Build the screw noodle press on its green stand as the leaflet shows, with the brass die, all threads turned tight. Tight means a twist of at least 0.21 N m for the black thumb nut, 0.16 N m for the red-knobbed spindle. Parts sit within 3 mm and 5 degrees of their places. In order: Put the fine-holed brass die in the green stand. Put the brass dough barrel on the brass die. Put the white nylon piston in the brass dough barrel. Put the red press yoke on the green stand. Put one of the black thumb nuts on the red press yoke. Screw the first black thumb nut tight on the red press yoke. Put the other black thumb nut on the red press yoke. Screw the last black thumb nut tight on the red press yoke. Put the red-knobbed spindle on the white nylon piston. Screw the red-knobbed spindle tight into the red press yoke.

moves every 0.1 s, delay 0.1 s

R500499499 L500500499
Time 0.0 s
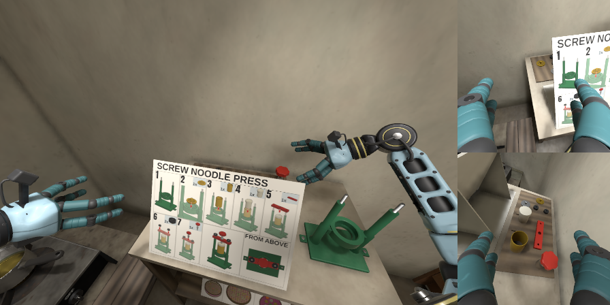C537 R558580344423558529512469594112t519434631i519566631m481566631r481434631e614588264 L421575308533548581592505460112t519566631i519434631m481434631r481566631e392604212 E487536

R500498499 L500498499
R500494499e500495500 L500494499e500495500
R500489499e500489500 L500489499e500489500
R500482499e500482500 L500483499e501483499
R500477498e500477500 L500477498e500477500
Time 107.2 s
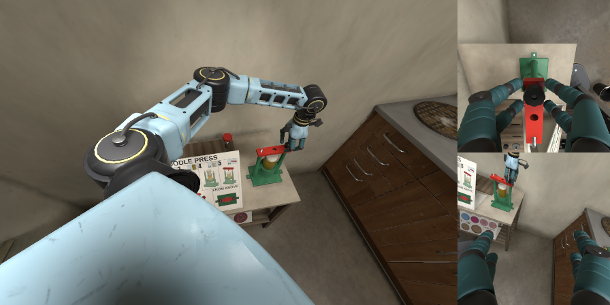C555 R630575234489558581589469534112t519434631i519566631m481566631r481434631e585582147 L563626349499600500536500407030t519523631i519477631m481477631r481523631e487558342 E549554

L499499500500429500500
L498500500500429500500
L498500500500429500500
L498500500500429500500
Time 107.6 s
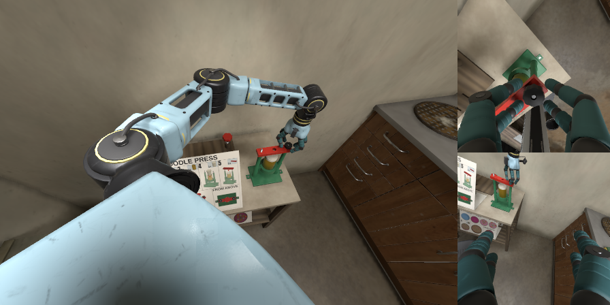C555 R630575234489558581589469534112t519434631i519566631m481566631r481434631e585582147 L563626349500600499592500461030t519523631i519477631m481477631r481523631e487559342 E549554

L498499500500429500500
L499499500501428500500e501500499
L499499500501428500500
L499500499500428500500
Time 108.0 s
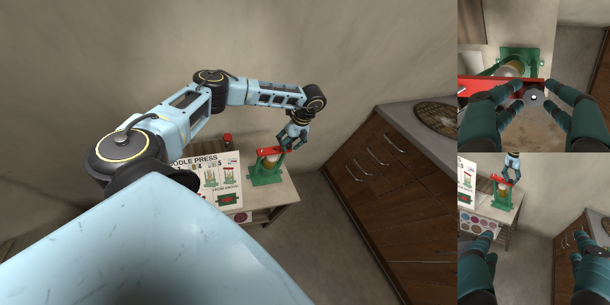C555 R630575234489558581589469534112t519434631i519566631m481566631r481434631e585582147 L563626349500600500592500540030t519523631i519477631m481477631r481523631e487560342 E549554

L498500499500429500500
L498500499500429500500
L498499500500429500500
L498499500500429500500e502499500
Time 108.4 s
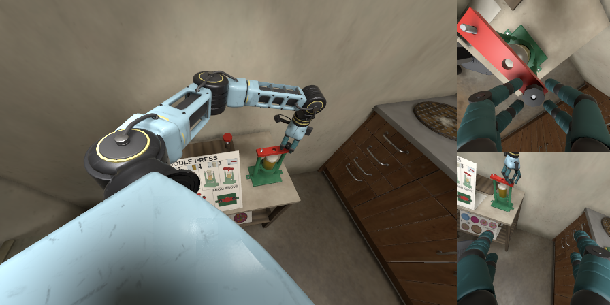C555 R630575234489558581589469534112t519434631i519566631m481566631r481434631e585582147 L563626349500600500534500594030t519523631i519477631m481477631r481523631e487561342 E549554

L498499500500429500500
L499500500500429500500
L499500500500428500500
L499500500500428500500
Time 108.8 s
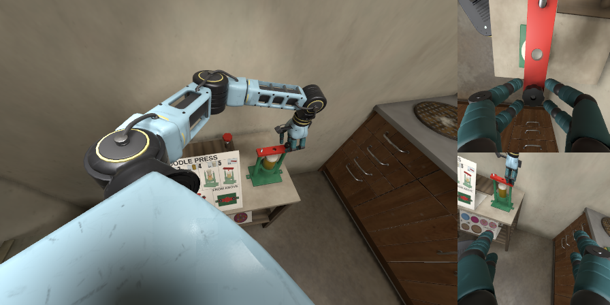C555 R630574234489558581589469534112t519434631i519566631m481566631r481434631e585582147 L563626349500600500456500590030t519523631i519477631m481477631r481523631e487560342 E549554

L498499500500432499500
L498499500500451499500
hold
hold
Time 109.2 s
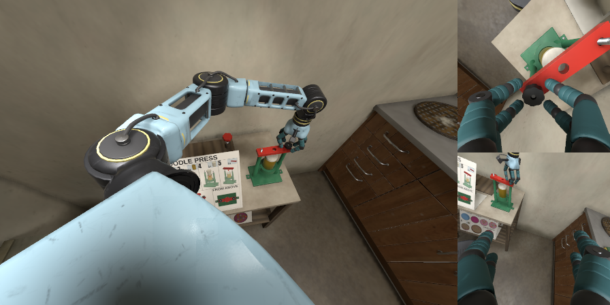C555 R630574234489558581589469534112t519434631i519566631m481566631r481434631e585582147 L563625349500600500409500541030t519523631i519477631m481477631r481523631e486561342 E549554

L499500500500497500500
hold
hold
hold
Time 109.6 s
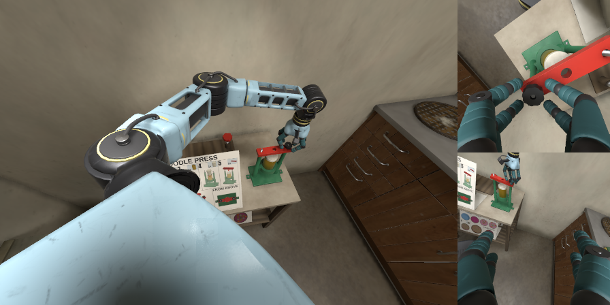C555 R630574234489558581589469534112t519434631i519566631m481566631r481434631e585582147 L563626349500600500407500536030t519523631i519477631m481477631r481523631e487561342 E549554

L498499499500501500500t500489500i500511500m500511500r500489500
Lt500495499i500508498m500508498r500491498
L498499500500502500500t500497500i500503500m500503500r500497500
Lt500496500i500504500m500504500r500496500
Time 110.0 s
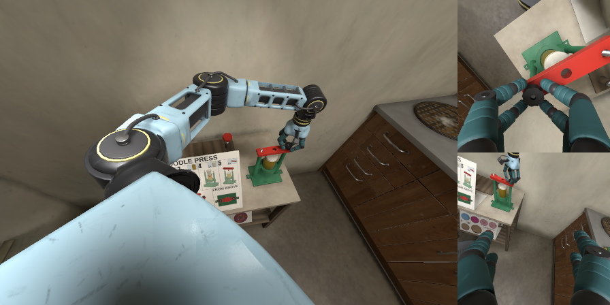C555 R630574234489558581589469534112t519434631i519566631m481566631r481434631e585582147 L563626349500600500407500537017t519517631i519484630m481484630r481516630e487561342 E549554

L499500500500502500500t500496501i500502501m500502501
L499500500500505500500t500496501i500503501m500503501
L499500500500524500500t500497499i500504499m500504499r500496499
L498499500500545499500t500493497i500511496m500510496r500490496
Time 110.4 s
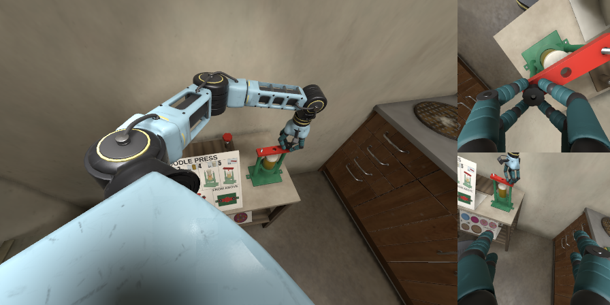C555 R630574234489558581589469534112t519434631i519566631m481566631r481434631e585582148 L563626349500600500411500545011t519513631i519486631m481486631r481513631e487561342 E549554

L498499500500561499500t500492497i500512496m500511496r500489496
L498499500500568500500
L498499500500570500500
L498499500500571500500i500507497
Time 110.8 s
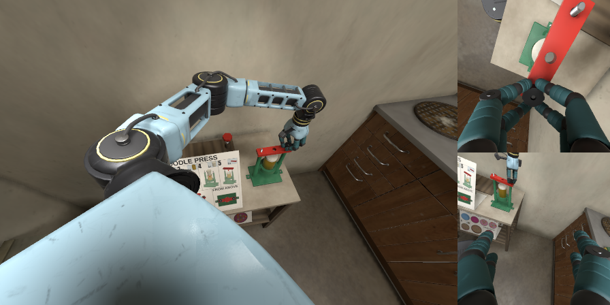C555 R630574234489558581589469534112t519434631i519566631m481566631r481434631e585582147 L563626349500600500462500593003t519509630i519490630m481490630r481509629e486561342 E549554

L498499500500571500500t500497499i500506498m500506498r500495499
L498499500500571500500t500499500i500504499m500504499r500497500
L498499500500571500500t499500500i500502500m500503500r500498500
L498499500500571500500t499500500i500502500m500502500r500499500
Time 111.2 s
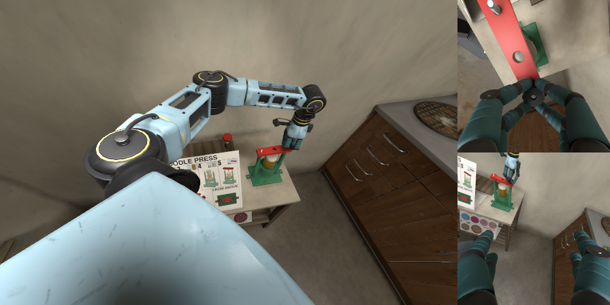C555 R630574234489558581589469534112t519434631i519566631m481566631r481434631e585582148 L563626349500600500540500592004t519509630i519490630m481490630r481509630e486560342 E549554

L498499500500571500500t499501500i500501500m500501500r500499500e503496499
L498499500500571500500r500500499
L498499500500571500500r500501500
L498499500500571499500i500500499m500500499
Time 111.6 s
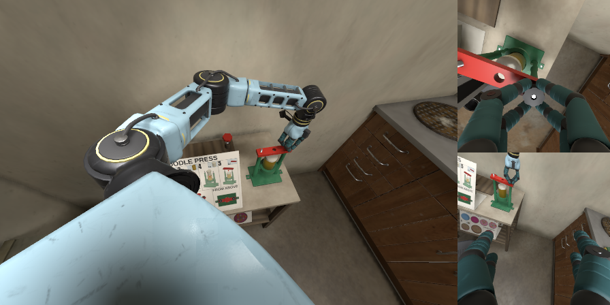C555 R630575234489557581589469534112t519434631i519566631m481566631r481434631e584583148 L563626349499600499594501535005t519511631i519490631m481489631r481510630e487560342 E549554

L499499500500571499500
L499499500500571499500i500499500
L499499500500571499500
L498499500500571500500
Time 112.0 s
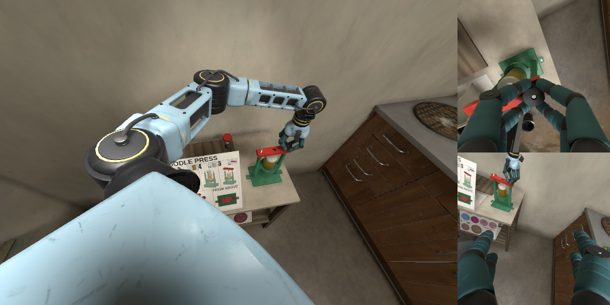C555 R630575234489558581589469534112t519434631i519566631m481566631r481434631e585583147 L563626349500600500590500457006t519511631i519489630m481489630r481511631e487560342 E549554

L498499500500571500500i500501500m500501500
L498499500500571500500r500499500
L498499500500571500500
L498499500500572499500
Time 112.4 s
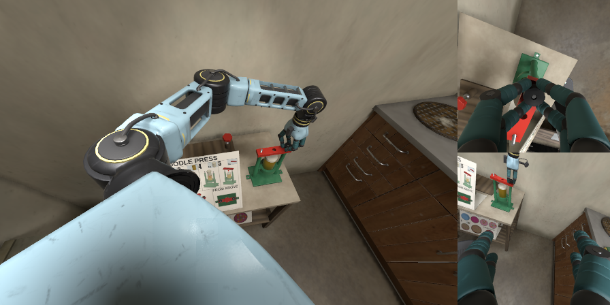C555 R630575234489558581589469534112t519434631i519566631m481566631r481434631e584583147 L563626349499600500531500405006t519511631i519489631m481489630r481511631e487559342 E549554

L498499500500572499500
L498499500500571500500i500499500r500501500
L498499500500571500500m500500501
L498499500500571500500t500501500
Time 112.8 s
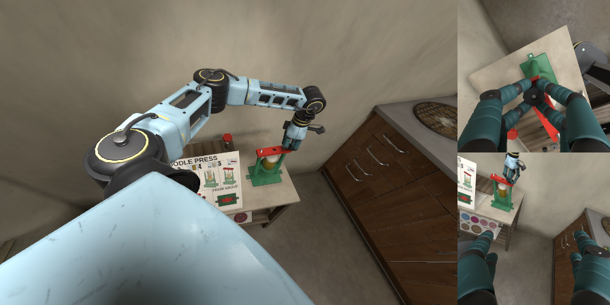C555 R630575234489558581589469534112t519434631i519566631m481566631r481434631e584583147 L563626349500600501453500412006t519511631i519489631m481489631r481511631e487559342 E549554

L498499500500571500500
L498499500500568500500
L498499500500549500500m500500499
Li500501500r500499500
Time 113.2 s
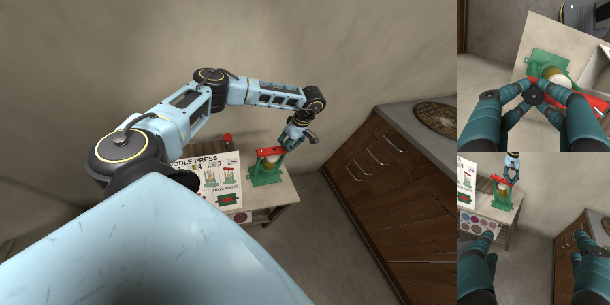C555 R630575234489558581589469534112t519434631i519566631m481566631r481434631e584583147 L563626349500600501406500467008t519512631i519488631m481489631r481512631e487559342 E549554

Lt499499500
L498499500500503500500i500503499m500502499r500498499
Lt500498500r500497499
Lr500498499
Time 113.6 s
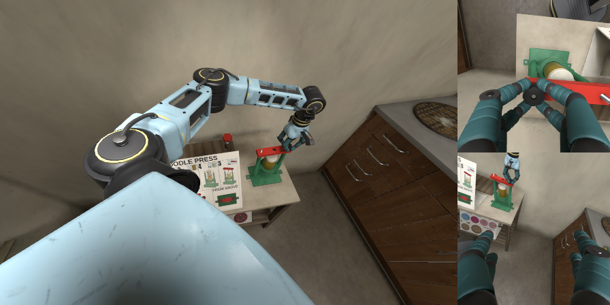C555 R630575234489558581589469534112t519434631i519566631m481566631r481434631e584583148 L563626349500600501403500476006t519511631i519488631m481489631r481511630e487559342 E549554

Lt500499500i500502500r500499500
Lt499501500i500501500m500501500r500501500
Lt499505500i500496500m500495500r500505500
Lt499510500i500491500m500490500r500510500
Lt500511500i500489500m500489500r500511500
Lt500508500m500491500
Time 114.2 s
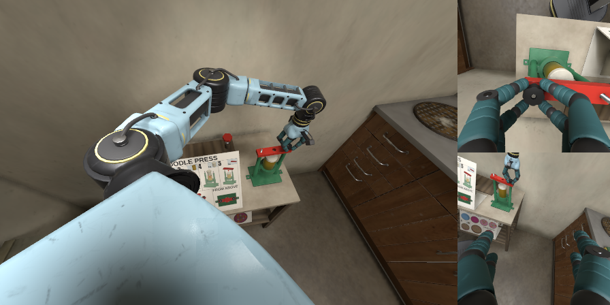C555 R630575234489558581589469534112t519434631i519566631m481566631r481434631e585582148 L563626349500600501403500476022t518520631i519481631m481481631r481519631e487559342 E549554

Lm500496500
Lt500501500
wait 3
L499500500500478500500e503498499
L499500500500455500500
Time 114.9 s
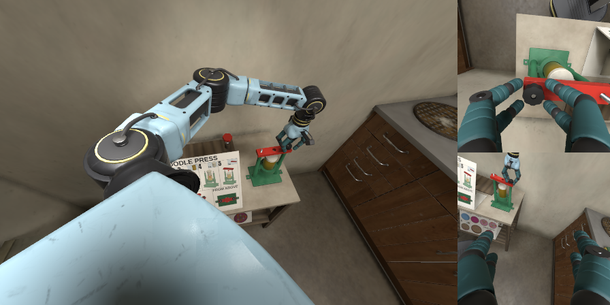C555 R630575234489558581589469534112t519434631i519566631m481566631r481434631e585582147 L563626349500600501403500475030t519523631i519477631m481477631r481523631e487558342 E549554

L499499500500437500500
L498499500500431500500
L498499500500429500500
L498500500500429500500
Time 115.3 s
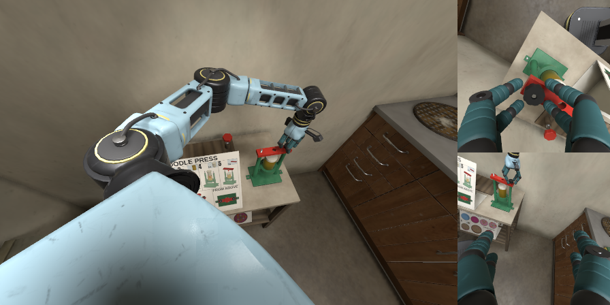C555 R630575234489558581589469534112t519434631i519566631m481566631r481434631e584583147 L563627349499600500440500420030t519523631i519477631m481477631r481523631e487559342 E549554

L499500500500428499500
L499500499500428499500
L498500499500428500500
L498499500500429500500e502499500
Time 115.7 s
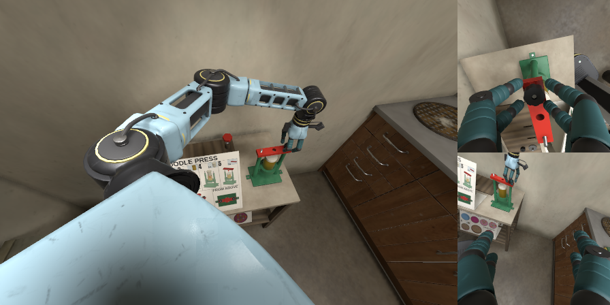C555 R630575234489558581589469534112t519434631i519566631m481566631r481434631e585583147 L563627349500600500517500401030t519523631i519477631m481477631r481523631e487560342 E549554

L498499500500429500500
L499499500501429500500
L499500500500428500500
L499499500500428500500
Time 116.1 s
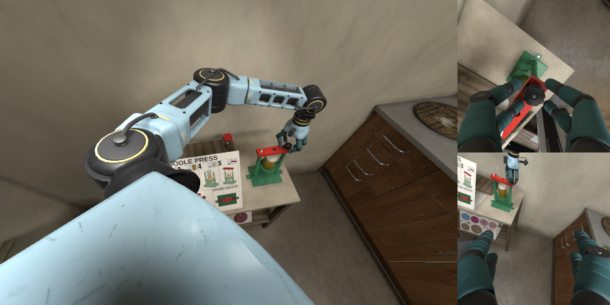C555 R630575234489558581589469534112t519434631i519566631m481566631r481434631e585582147 L563626349500600500583500444030t519523631i519477631m481477631r481523631e487559342 E549554

L498500500500428500500
L498500499500429500500
L498500499500429500500
L499499500500429500500
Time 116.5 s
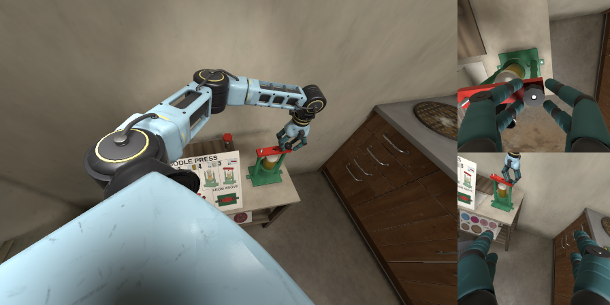C555 R630575234489558581589469534112t519434631i519566631m481566631r481434631e585582147 L563626349500600500598500521030t519523631i519477631m481477631r481523631e487560342 E549554

L499499500500428500500
L499499500500428500500
L498500500500428500500
L498500500500429500500e501498500
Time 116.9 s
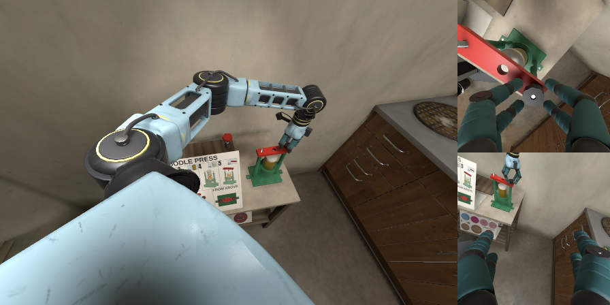C555 R630575234489558581589469534112t519434631i519566631m481566631r481434631e585582147 L563626349500600500552500586030t519523631i519477631m481477631r481523631e487561342 E549554

L498500500500429500500
L498499500500429500500
L499499500500428500500
L499499500500428500500
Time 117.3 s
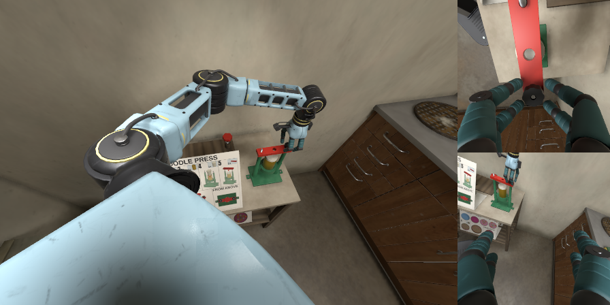C555 R630575234489558581589469534112t519434631i519566631m481566631r481434631e585582147 L563626349500600500474500597030t519523631i519477631m481477631r481523631e487560342 E549554

L499500499500428500500
L498500499500432500500
L498499499500451500500
hold
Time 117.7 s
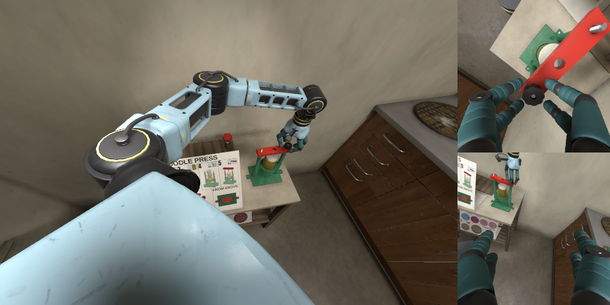C555 R630575234489558581589469534112t519434631i519566631m481566631r481434631e585582147 L563626349500600501413500549030t519523631i519477631m481477631r481523631e487561342 E549554

L498499500500490499500
hold
L499500500
hold
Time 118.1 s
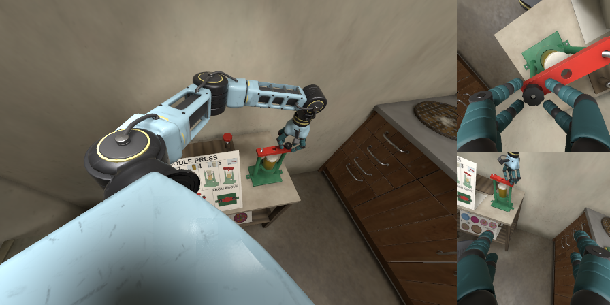C555 R630575234489558581589469534112t519434631i519566631m481566631r481434631e585582147 L563626349500600501407500536030t519523631i519477631m481477631r481523631e486561342 E549554

Lt500488500i500512500m500511500r500489500
L498500500500501500500m500512500
Lt500492500i500508500m500508500r500492500
L498499500500502500500t500494498i500510497m500510497r500490497
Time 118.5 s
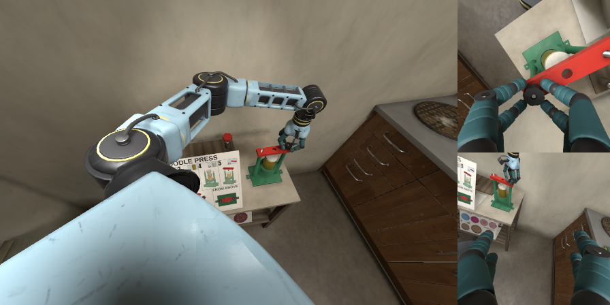C555 R630575234489558581589469534112t519434631i519566631m481566631r481434631e585582147 L563626349500600500407500536011t519513631i519486631m481486631r481515631e486561342 E549554

Lt500489495i500518492m500517492r500483493
L499499500500502500500m500516493
L498499500500513500500t500491496i500515493m500514493r500486494
L498499500500534500500t500493497i500513494m500512495r500489495
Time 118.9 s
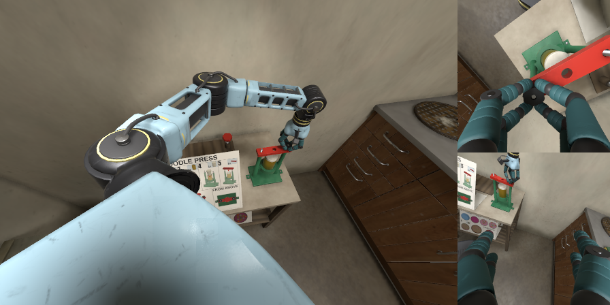C555 R630575234489558581589470534112t519434631i519566631m481566631r481434631e585582147 L563626349500600500408500538001t519509629i519491630m481492629r481508629e486561342 E549554

L498499500500553500500i500512495
L498499500500564500500t499494498m500510496
L498498500500568500500i500513494m500511495
L498499500500569500500t499493498r500489495
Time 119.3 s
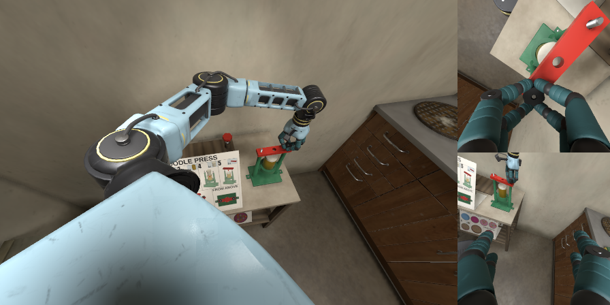C555 R630575234489558581589469534112t519434631i519566631m481566631r481434631e585582147 L563626349500600500443500582000t519508629i519491630m481493629r481508629e486561342 E549554

L498499500500570500500t499494498i500512495m500510496r500490496
L498499500500570500500t499495498i500511496m500509496r500491497
L498499500500570500500t499496498i500509496m500507497r500493497
L498499500500570500500t499497499i500507497m500505498r500495498
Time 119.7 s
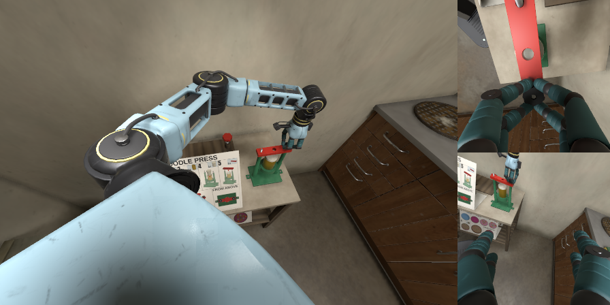C555 R630575234489558581589469534112t519434631i519566631m481566631r481434631e585582148 L563626349500600500518500598000t519507630i519491630m481493630r481508630e487560342 E549554

L498499500500570500500t499498500i500506498m500504499r500496499
L498499500500570500500t499499500i500505498m500503499r500497499
L498499500500570500500i500504499m500502500r500498500
L498499501500570500500t499500500i500503499m500501500
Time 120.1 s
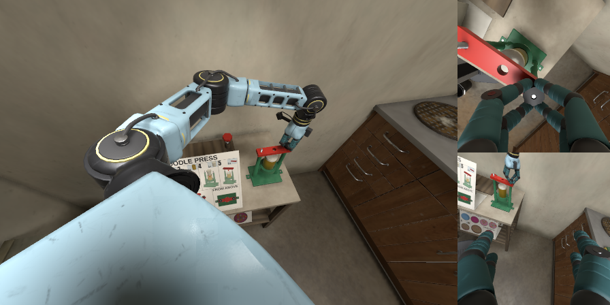C555 R630575234489558581589469534112t519434631i519566631m481566631r481434631e585582148 L563626349500600500582501557002t519508630i519490630m481492630r481509630e487560342 E549554

L498499501500570499500r500499500e502496500
L498499500500570499500i500502500m500500499
L498499500500570499500i500501500r500499500
L498500500500570500500t499500500m500499500r500500499
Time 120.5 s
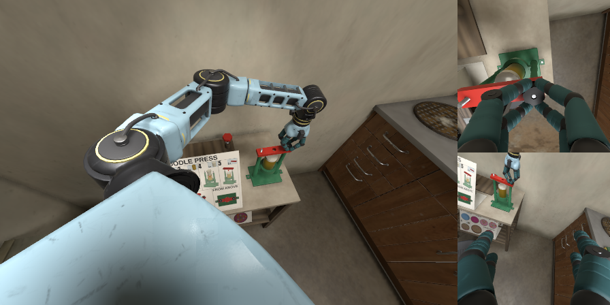C555 R630575234489557581589469534112t519434631i519566631m481566631r481434631e585582148 L563626349500600500598500481003t519509631i519490631m481492630r481509631e487559342 E549554

L498500500500570500500r500501500
L499499500500570500500t500501500
L499499500500570500500
L499499500500570500500
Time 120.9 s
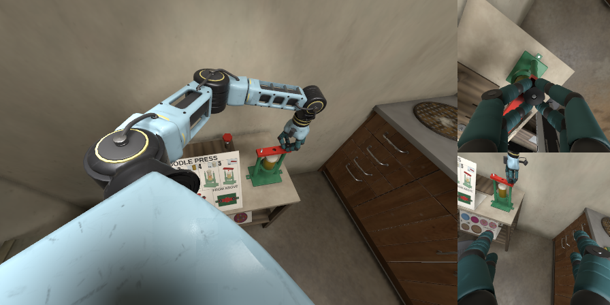C555 R630575234489558581589469534112t519434631i519566631m481566631r481434631e585582148 L563626349499600500556500417003t519509631i519490631m481491630r481510631e487559342 E549554

L499499500500558500500
L499499500500537500500i500501499
hold
Lt499500501
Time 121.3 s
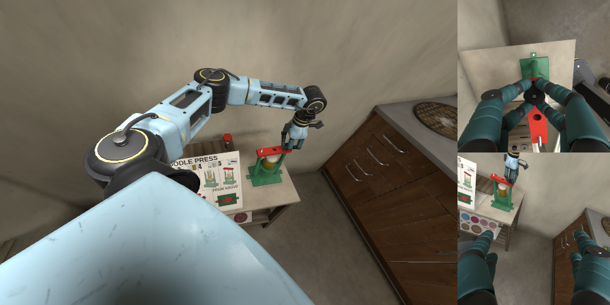C555 R630575234489558581589469534112t519434631i519566631m481566631r481434631e585582147 L563626349499600501500501400004t520509630i519489631m481493630r481511631e487559342 E549554

Lr500498500
Lt499500500i500503499
L499500500500503500500i500502500
L499500500500517500500
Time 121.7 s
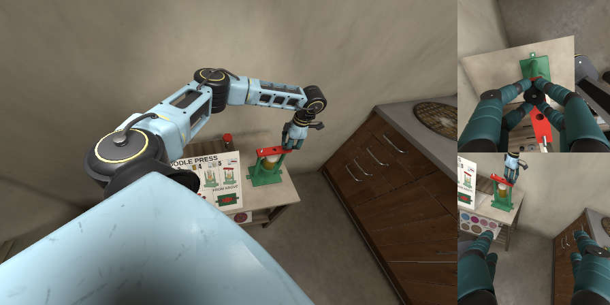C555 R630575234489558581589469534112t519434631i519566631m481566631r481434631e585582147 L563626349499600500497500400003t520508630i519489631m481493630r481511631e487559342 E549554

L499499500500530500500
L499499500500529500500
hold
hold
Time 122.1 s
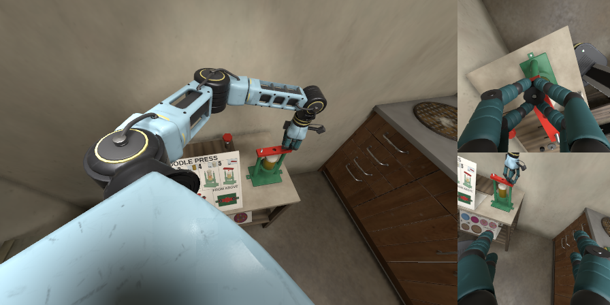C555 R630575234489558581589469534112t519434631i519566631m481566631r481434631e585582147 L563626349499600501470500405003t520507630i519489632m481494630r481511632e487559342 E549554

hold
Lt498502501
hold
L499499499500510500500
L499499499500526500500
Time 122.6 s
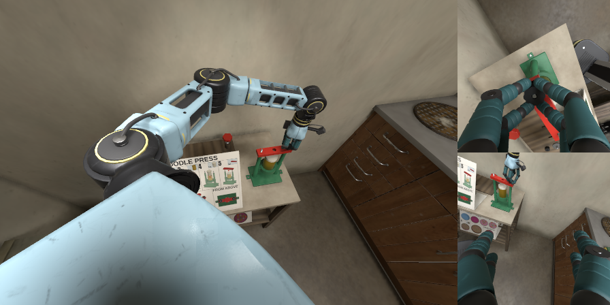C555 R630575234489558581589469534112t519434631i519566631m481566631r481434631e585582147 L563626349499600501467500406003t520507630i519489632m481494629r481512632e487559342 E549554

L499499499500532500500
L499499499500525500500
hold
hold
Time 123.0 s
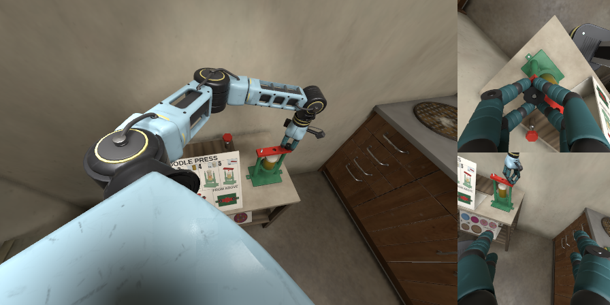C555 R630575234489558581589469534112t519434631i519566631m481566631r481434631e585582147 L563626349500600501443500418002t521506630i519488632m481495629r481512632e487559342 E549554

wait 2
Lt498503501r500498499
L499499499t498506501i500499499m500492502r500502499
Lt498512501i500493499m500486502r500507499
Lt498516501i500490499m500483502r500510499
Lt498516501i500491499m500481502r500509500
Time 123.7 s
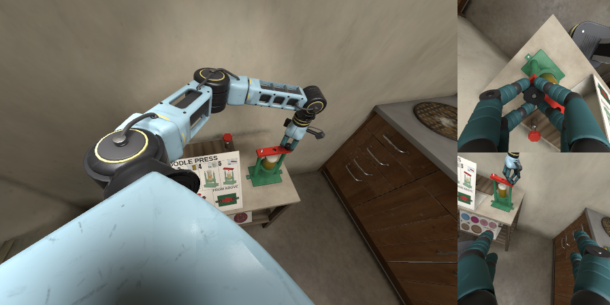C555 R630575234489558581589469534112t519434631i519566631m481566631r481434631e585582147 L563626349499600501442500419013t520513630i519484631m481491629r481515631e487559342 E549554

Li500494500m500487501
Lt499502500m500495500
Lm500499500
Lm500501500
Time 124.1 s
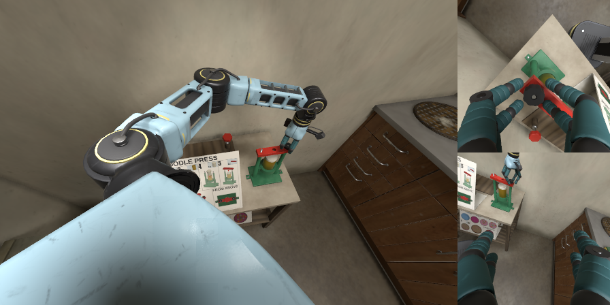C555 R630575234489558581589470534112t519434631i519566631m481566631r481434631e584582148 L563626349499600501441500419030t518523631i519477631m481476631r481522631e487559342 E549554

hold
hold
hold
L498487500
L495476503500499500500
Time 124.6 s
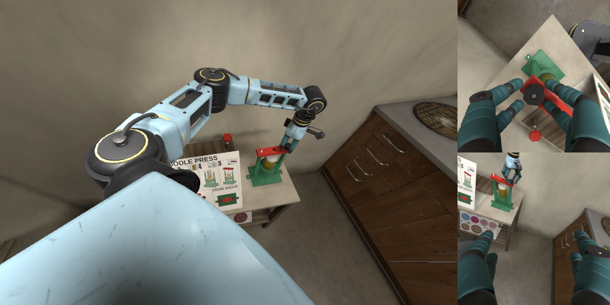C555 R630575234489558581589469534112t519434631i519566631m481566631r481434631e585582147 L563626349499600501441500419030t518523631i519477631m481477631r481522631e487558342 E549554

L484472516500494500500
L471478530500489500500
L459488543499483500500
L451497548499480500500
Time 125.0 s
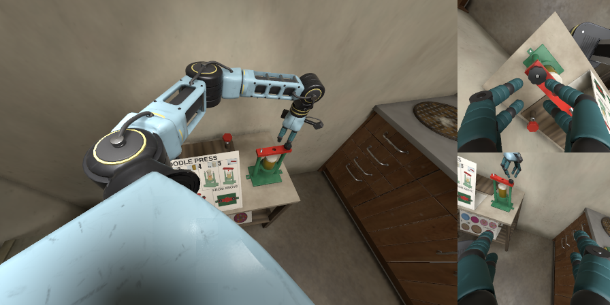C555 R630575234489557581589469534112t519434631i519566631m481566631r481434631e584582148 L556618357500600501450500414030t518523631i519477631m481477631r481523631e480555345 E549554

L446505545500478500500
L443511538500476500500
L443515528500475500500e457500503
L443517519500475500500
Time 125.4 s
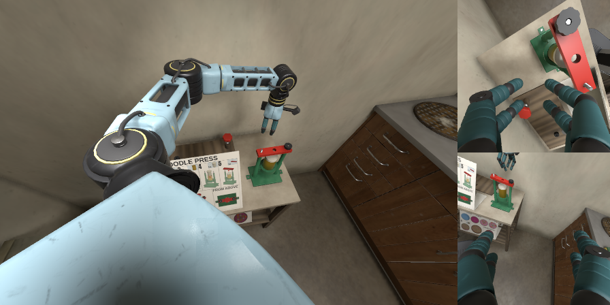C555 R630575234489558581589469534112t519434631i519566631m481566631r481434631e585582147 L539621370500600500474500403030t518523631i519477631m481477631r481523631e466555347 E549554

L444519513500475501500
L444519511500475501500
L444520510500475501500
L444520509500475500500
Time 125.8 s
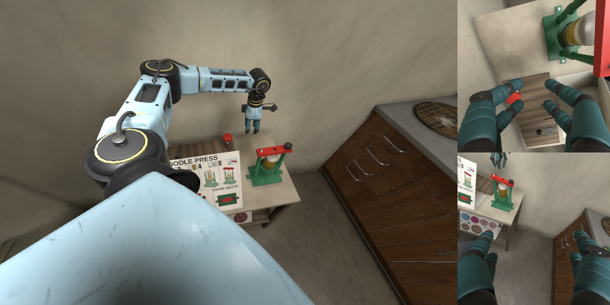C555 R630575234489558581589469534112t519434631i519566631m481566631r481434631e585582147 L521627374500600500502500400030t518523631i519477631m481477631r481523631e451555346 E549554

L445520509500475500500
L445520508500474500500
L445520506500474500500
L445521504500475500500
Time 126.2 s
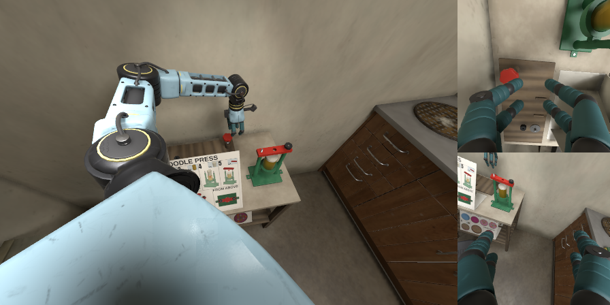C555 R630575234489558581589469534112t519434631i519566631m481566631r481434631e585582147 L503634377500600500531500405030t518523631i519477631m481477631r481523631e439556342 E549554

L445521502500475500500
L445521500500475501500
L446520498500475501500
L446520496500475501500
